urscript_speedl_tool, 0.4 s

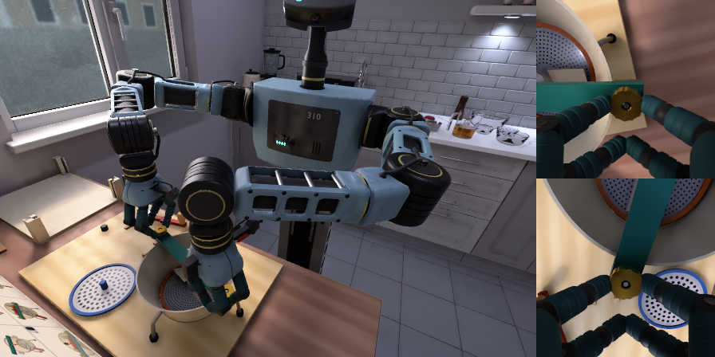R -246 398 445, 0 100 0, -41 0 -91, 19, tips 18 -17 129, 19 18 130, -19 5 126, -19 -5 126. L -69 399 271, 0 100 1, 73 1 -68, 19, tips 19 18 130, 19 -17 131, -19 -5 126, -19 6 126. Base. Camera 1422, 2 51 86, 100 -4 0

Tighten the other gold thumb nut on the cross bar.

speedl(in_tool([0.018, -0.034, 0.001, -0.01, -0.01, 2.19]), a=5) # right
rq_move(246) # right
set_thumb([0.001, -0.012, 0.011]) # right
set_index([0.000, 0.021, 0.022]) # right
set_middle([0.000, 0.023, 0.022]) # right
set_ring([0.000, -0.023, 0.022]) # right
speedl(in_tool([0.017, -0.038, 0.000, 0.00, -0.01, 2.19]), a=5) # left
rq_move(245) # left
set_thumb([-0.001, 0.006, 0.002]) # left
set_index([0.000, -0.012, 0.012]) # left
set_middle([0.000, -0.014, 0.011]) # left
set_ring([0.000, 0.014, 0.012]) # left
set_base([0.000, 0.000, 0.000])
